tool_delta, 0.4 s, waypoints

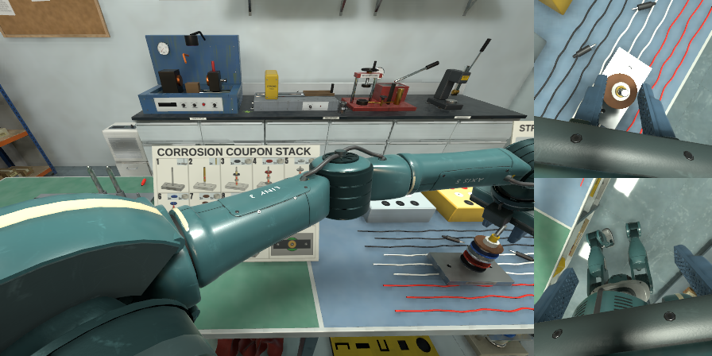R 292 52 55, 0 100 0, 72 0 -69, 110. L 501 349 322, 46 87 17, 34 1 -94, 37. Base. Head 44 34. Camera 501, 0 56 83, 100 0 0

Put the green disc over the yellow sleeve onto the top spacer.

R500500500 L509466414502499496500 B500500500
